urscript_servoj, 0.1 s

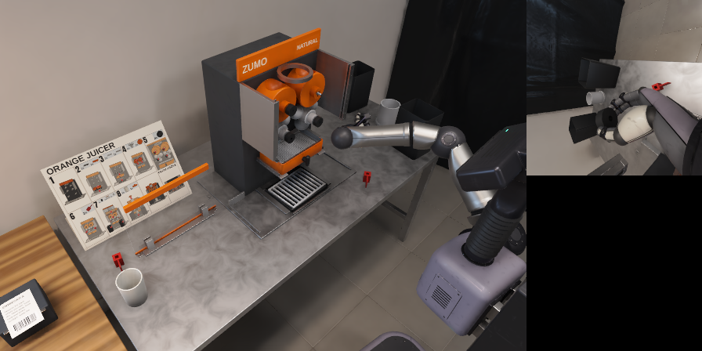R joints 124 13 50 72 68 100 70, 628 -202 1012, 73 -67 12, -35 -52 -78, 27, tips 13 18 104, 20 58 105, 5 57 105, -9 36 47. Torso joints 606. Base. Camera -126 694 1775, 62 -40 -68, -54 -84 0
servoj([2.1581, 0.2272, 0.8676, 1.2612, 1.1931, 1.7491, 1.2151])
rq_move(169)
set_thumb([0.013, 0.018, 0.104])
set_index([0.020, 0.058, 0.105])
set_middle([0.005, 0.057, 0.105])
set_ring([-0.009, 0.036, 0.047])
set_torso([0.606])
set_base([0.000, 0.000, 0.0000])

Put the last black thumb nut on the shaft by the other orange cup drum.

servoj([2.2171, 0.1859, 0.7680, 1.3887, 1.0681, 1.7535, 1.1333])
rq_move(217)
set_thumb([0.014, 0.032, 0.101])
set_index([0.019, 0.051, 0.103])
set_middle([0.005, 0.049, 0.103])
set_base([0.000, 0.000, -0.0002])
